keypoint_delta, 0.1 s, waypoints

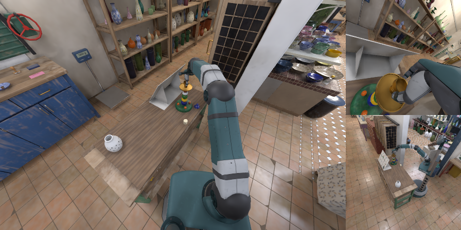R 105 554 767, 0 100 0, -9 0 100, 26, tips 17 19 124, 14 75 125, 6 44 70. Base. Head 7 52. Camera 847, 0 79 62, 100 0 0

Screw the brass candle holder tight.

R500500500501500495500500504t486499500i514500500m500500499 B500500500 E497500
